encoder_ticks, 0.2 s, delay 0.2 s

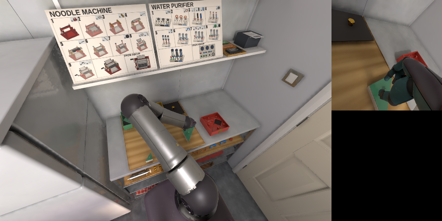R joints -22 68 -50 114 -41 -22 102, 484 -206 904, 2 1 -100, 61 -79 0, 12, tips 15 28 125, 15 66 126, 6 44 74, -10 40 66, -21 39 59. Torso joints 812. Base. Camera 17 127 1697, 63 -23 -74, -34 -94 0
1803,2827,1483,3349,1585,1797,3210,12,15,28,125,15,66,126,6,44,74,-10,40,66,-21,39,59,812,0,0,2048

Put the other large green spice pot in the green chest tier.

1817,2878,1467,3354,1614,1751,3192,12,15,28,125,15,67,126,6,44,74,-10,40,65,-21,39,59,812,0,0,2048
